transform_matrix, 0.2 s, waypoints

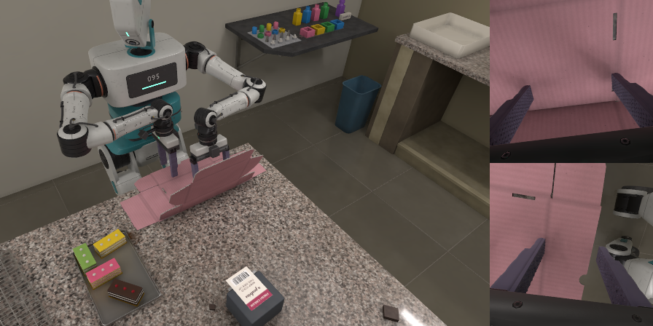R 331 -62 28, 6 0 -100, -100 3 -6, 76. L 485 37 28, 20 -1 -98, 3 100 -1, 116. Base. Camera 1323 -550 1044, -56 49 -67, 62 78 6
right matrix: -0.034 -0.998 0.060 0.331 -0.999 0.034 -0.001 -0.062 -0.001 -0.060 -0.998 0.028; gripper: 0.076
left matrix: -0.979 0.029 0.204 0.485 0.027 1.000 -0.011 0.037 -0.204 -0.005 -0.979 0.028; gripper: 0.116
base: 0.000 0.000 0.000

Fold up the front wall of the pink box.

right matrix: -0.054 -0.997 0.055 0.328 -0.999 0.054 -0.009 -0.062 0.006 -0.055 -0.998 0.013
left matrix: -0.978 0.028 0.208 0.483 0.027 1.000 -0.008 0.034 -0.208 -0.002 -0.978 0.010
base: 0.000 0.000 -0.001
